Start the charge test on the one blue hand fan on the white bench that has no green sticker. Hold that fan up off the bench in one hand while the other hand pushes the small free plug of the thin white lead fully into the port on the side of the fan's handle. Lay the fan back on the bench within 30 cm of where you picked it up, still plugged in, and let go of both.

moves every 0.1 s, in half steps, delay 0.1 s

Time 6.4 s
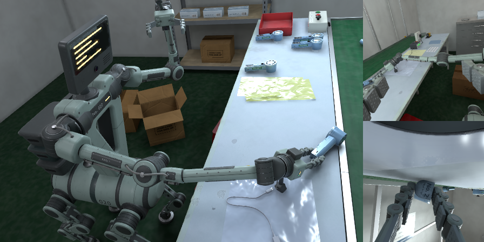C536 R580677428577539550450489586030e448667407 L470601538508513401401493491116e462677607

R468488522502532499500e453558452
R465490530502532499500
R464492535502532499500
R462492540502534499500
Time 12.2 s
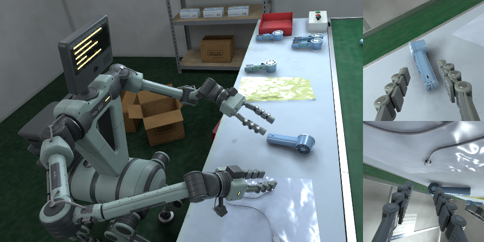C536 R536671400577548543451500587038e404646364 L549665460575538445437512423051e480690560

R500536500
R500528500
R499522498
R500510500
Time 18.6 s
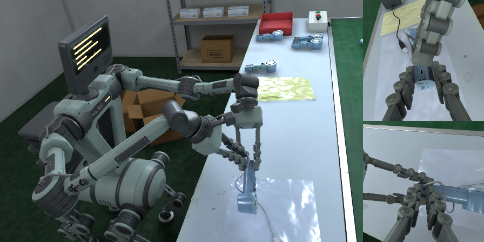C536 R520643400562577515481534408010e407627367 L526653403489562422404512523028e486651512

R500500500
L500498500498502501500
R500502500
R501512502
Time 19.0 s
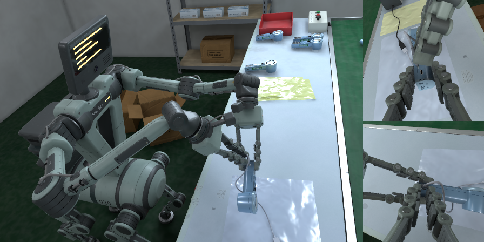C536 R520643400562577515481534408010e407627367 L526653403488562422404512524028e485651512

R502522504500498500500
R502520504
R501512502 L500500500
R500508500500496500500
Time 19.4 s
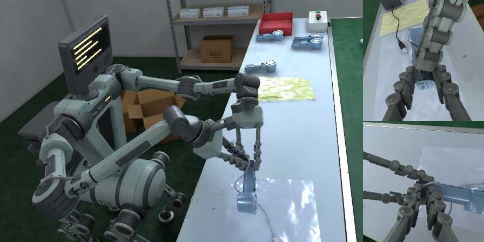C536 R521646400562577516482534408010e406628367 L526654403488562422404512524028e485651512

R500508500
R497506499499502503500
R497504499495508504500
R497504499493502503500
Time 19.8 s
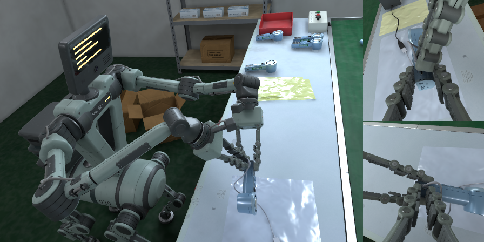C536 R521647400562577515482533408010e406629367 L526654403488562422404512524028e485651512

R498504496490496503500
R498506496489498505500
R498504501487504506500
R499504503485504505500
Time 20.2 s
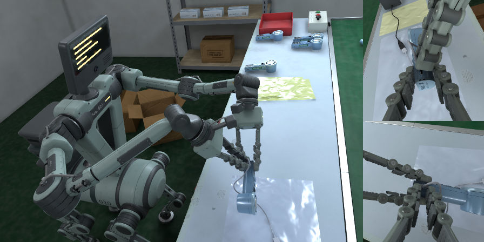C536 R521647399561579508480525405010e408627368 L526654403488562422404512524028e485651512

R500504504487500504500
R501506506488498503500
R499508507491500504500
R500510509
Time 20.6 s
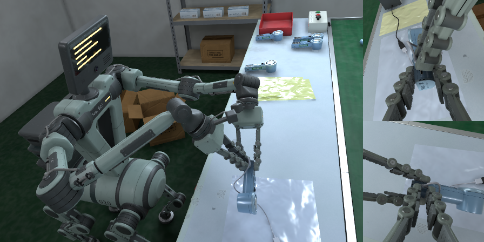C536 R521647400560580501479517404010e409625369 L526654403488562422404512524028e486651512

R501514511501500502500
R501516511504498500500
R501514511505498502500
hold
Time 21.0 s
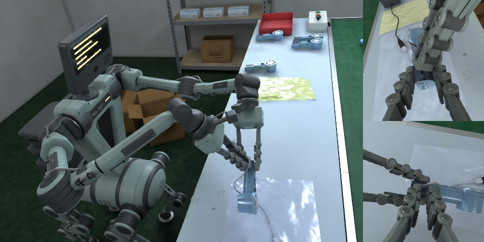C536 R521648400560580501478518404010e410625369 L526655404489563423404512524028e486651512

hold
R498512510502496504500
hold
R497510508
R498498505504496503500e498492501
R496488502505496502500
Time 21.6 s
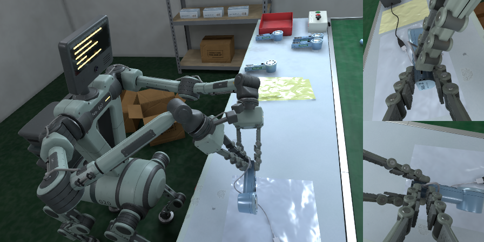C536 R521647400560580502479519404010e409625369 L526654404488562423404512524028e486651512

R495486503511496499500
R495490503516498497500
R496496500519498498500
R497498499518496496500
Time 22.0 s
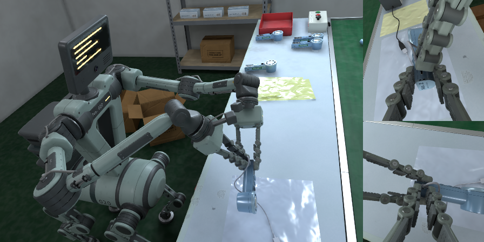C536 R521645400561579510480527406010e408625368 L526653403488562422404512524028e486651512

hold
hold
L500500500500500500500
hold
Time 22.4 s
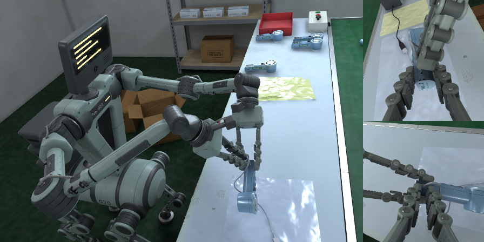C536 R520645400562577516482533407010e406628367 L526653403488562422404512524028e485650512

hold
R501504502500502500500
R502506504 L498498501
R502508504500502500500
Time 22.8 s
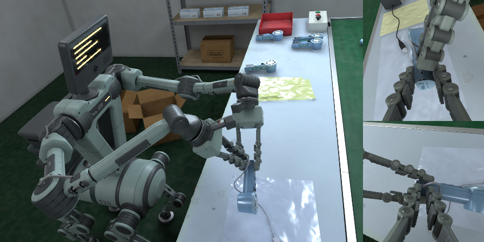C536 R521646400562577515482533408010e406628367 L526654403489562423404512524028e485650512

R501508502
hold
R501506502
hold
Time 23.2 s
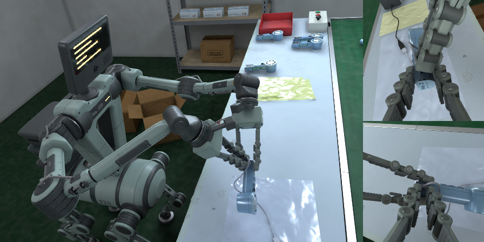C536 R521646400563577515481533408010e406628367 L526654403488562423404512524028e485651512

hold
R500500500501498506500
R498498501503496510500
R498500501502498508500
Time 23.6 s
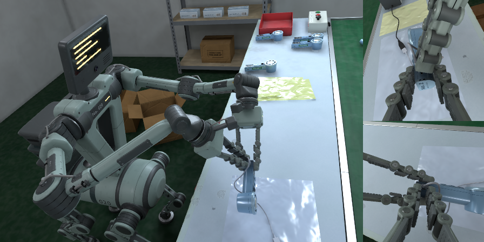C536 R521646400560578516481533408010e407628367 L526653403488562423404512524028e485651512

R496504502
R499504503
R499506503501498502500
hold
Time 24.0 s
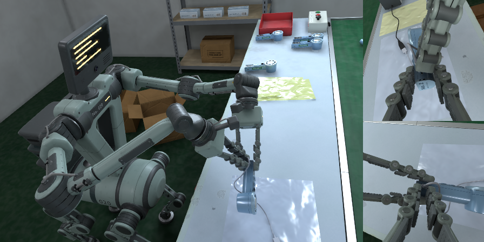C536 R521646400559579516480534408010e408627368 L526654403488562423404512524028e485651512

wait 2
R496502502
R496500502
hold
R497502504
R497504504
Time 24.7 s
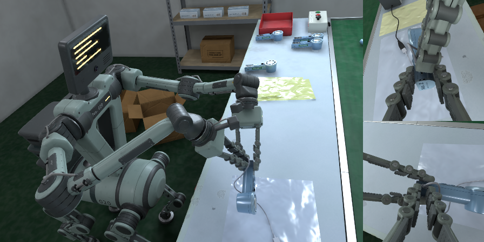C536 R521646400559579517481534408010e408627368 L526653403488562423404512524028e485651512

hold
R498506501
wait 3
R498492501
R499486498 L503500501
R499502498 L503522501490498503500
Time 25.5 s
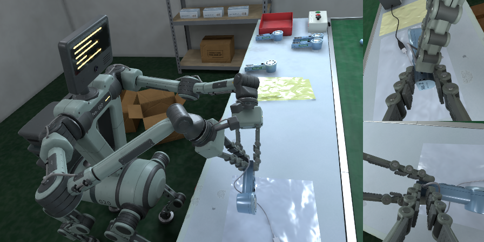C536 R521646400558580517481534408010e408627368 L526653403488562422404512524028e485651512

R501532497 L502546499482496504500
R501558497499500498500 L502566499476494505500e496602533
R499566498 L500572500472494507500
R497562499499502498500 L500570500472494507500
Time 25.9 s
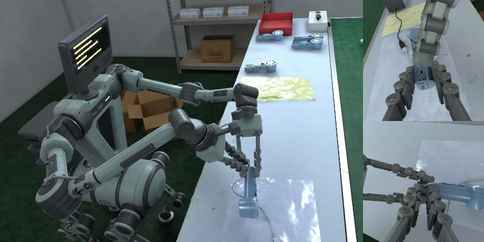C536 R521654400558579517481533408010e407631366 L526664403490550414403513519028e485670519

R498554501 L500562500476494505500
R499538498 L498542501486496502500
R499520498 L498524501496500502512
R500508500 L499508498
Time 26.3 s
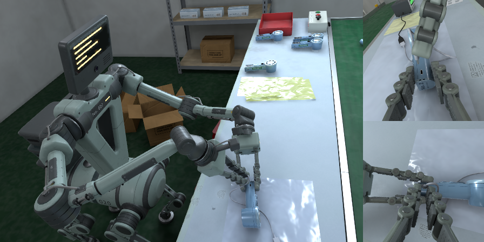C536 R521663400559579516480533408010e405634365 L526676403492537408402512513028e481682522

L499502498
hold
hold
hold
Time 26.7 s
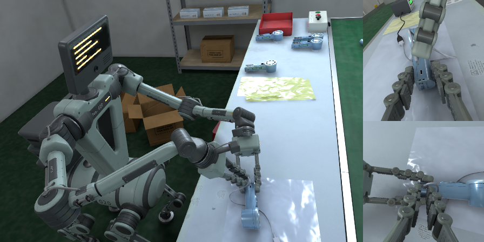C536 R520665400559579516480533408010e405635365 L526677403491538408402512514040e481682522

hold
hold
L502506499491500500500
L504510500483502501460
L503510501487502502500
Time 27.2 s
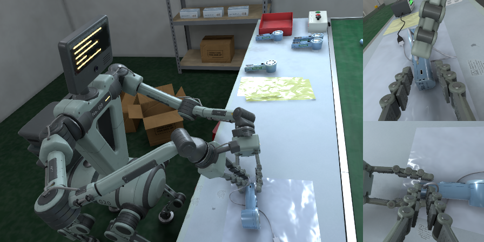C536 R520664400559579516481533408010e405635365 L526677403492535407402512513040e481683522

hold
R498500501 L500500500498500501500
hold
hold
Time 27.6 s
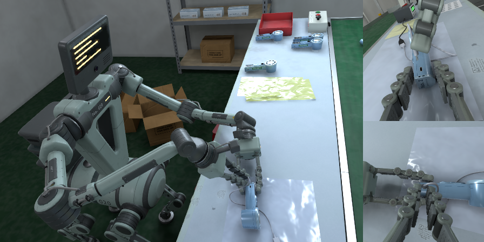C536 R520664400559579516481533408010e405635365 L526678403490530405402512514031e479686522

hold
hold
R500496500 L500498500
R500480500 L500482500504500500500
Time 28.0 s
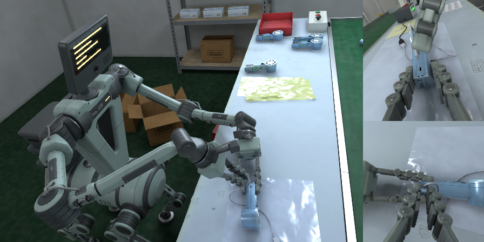C536 R520664400559579516481533408010e405635365 L526678403490529405402512514028e479686522

R501460502e502482504 L500462500508502498500
R501444502e503470507 L499438503515504495500
R501436502500500500500 L497426504524506495500
R499436503 L499424503526508494500
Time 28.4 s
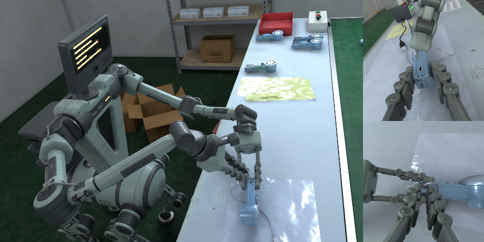C536 R521657400559579516481533408010e406631366 L526671403489536407402512516028e482679521

R499442503 L500428504524506495500
R500462500 L499448503516504497500
R500480500 L500464500510502497500
L500484500
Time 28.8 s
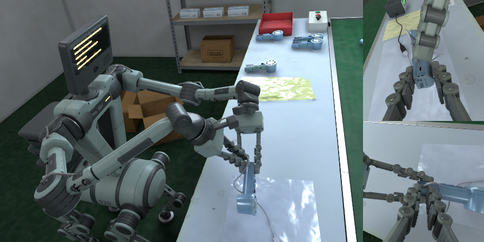C536 R520645400559579516481533408010e408626368 L526656404487553416403512523028e486659516

hold
hold
hold
R500504500503500496500
